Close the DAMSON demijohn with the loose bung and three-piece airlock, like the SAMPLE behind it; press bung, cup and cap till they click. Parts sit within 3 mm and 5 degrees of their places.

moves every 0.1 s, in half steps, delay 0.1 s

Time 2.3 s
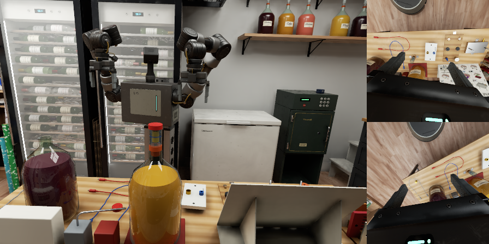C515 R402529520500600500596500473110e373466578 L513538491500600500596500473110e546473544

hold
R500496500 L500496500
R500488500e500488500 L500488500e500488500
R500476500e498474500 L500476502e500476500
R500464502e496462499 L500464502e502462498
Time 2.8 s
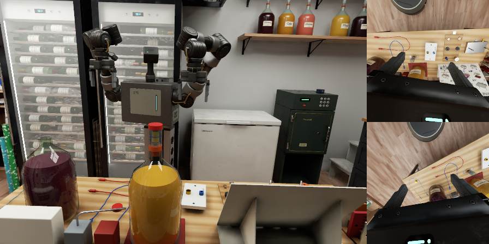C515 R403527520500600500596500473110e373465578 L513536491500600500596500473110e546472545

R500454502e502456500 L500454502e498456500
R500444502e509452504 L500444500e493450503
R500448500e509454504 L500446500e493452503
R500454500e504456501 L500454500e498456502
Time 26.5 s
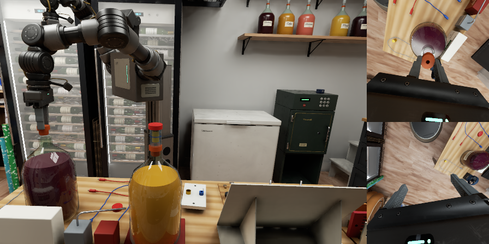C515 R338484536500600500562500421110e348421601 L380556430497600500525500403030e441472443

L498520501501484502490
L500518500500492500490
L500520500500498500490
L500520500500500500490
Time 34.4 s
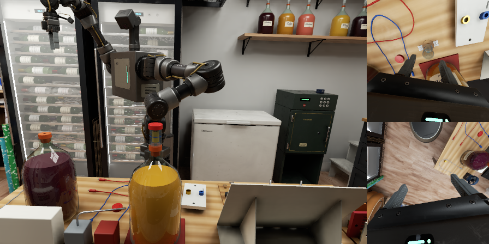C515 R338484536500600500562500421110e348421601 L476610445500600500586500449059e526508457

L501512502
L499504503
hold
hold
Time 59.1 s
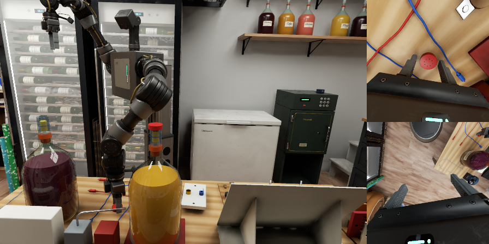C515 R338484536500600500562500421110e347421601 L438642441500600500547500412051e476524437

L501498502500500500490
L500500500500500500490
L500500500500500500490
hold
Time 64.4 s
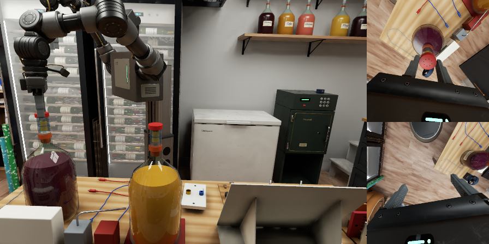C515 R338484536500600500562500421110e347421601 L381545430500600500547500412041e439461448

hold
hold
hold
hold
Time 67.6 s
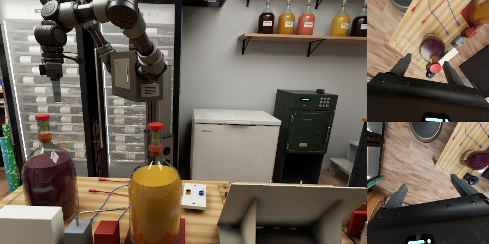C515 R338484537500600500562500421110e347421601 L388533448500600499547500412080e448453450

L520494541
L507498519
hold
L501500502
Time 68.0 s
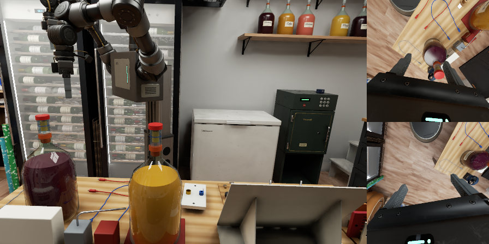C515 R338484536500600500562500421110e348421601 L392531456500600500547500412080e453451451

hold
hold
hold
hold
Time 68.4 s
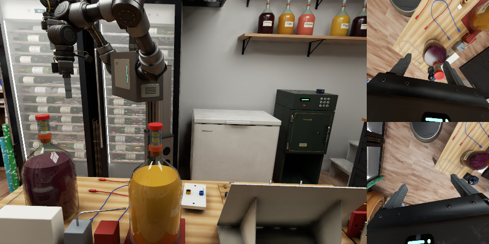C515 R338484536500600500562500421110e348421601 L392531456500600500547500412080e453451451

hold
hold
hold
hold
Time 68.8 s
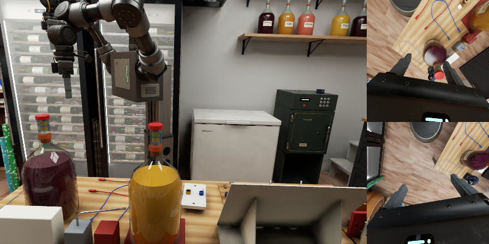C515 R338484536500600500562500421110e348421601 L392531456500600500547500412080e453451451

hold
hold
hold
hold
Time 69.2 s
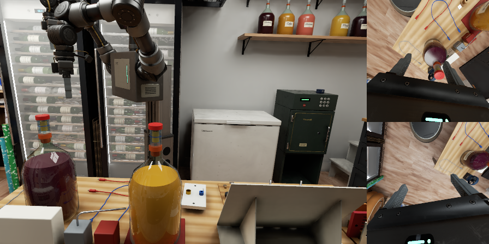C515 R338484536500600500562500421110e348421601 L392531456500600500547500412080e453451451

done
